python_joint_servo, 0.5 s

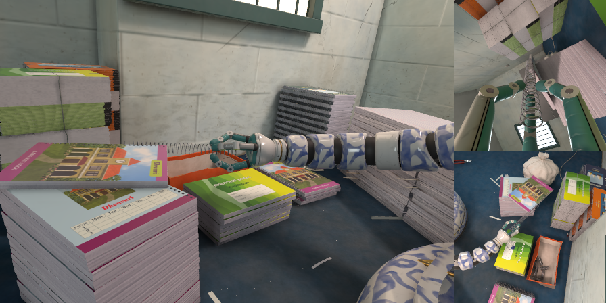R joints -31 1 19 17 145 -17 127, 692 67 242, 45 89 0, -77 39 -50, 20, tips 0 -18 146, 16 10 145, -15 9 145. Torso joints 47. Camera 140 490 480, 73 -61 -33, -61 -78 9
arm.servo_j([-0.536, 0.009, 0.328, 0.289, 2.526, -0.288, 2.222])
arm.gripper.move(0.020)
arm.move_thumb(0.000, -0.018, 0.146)
arm.move_index(0.016, 0.010, 0.145)
arm.move_middle(-0.015, 0.009, 0.145)
torso.move(0.047)

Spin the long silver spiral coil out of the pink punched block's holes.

arm.servo_j([-0.328, 0.025, 0.234, 0.311, 2.207, -0.312, 1.181])
arm.gripper.move(0.004)
arm.move_thumb(0.000, -0.007, 0.141)
arm.move_index(0.004, 0.002, 0.139)
arm.move_middle(-0.003, 0.002, 0.139)
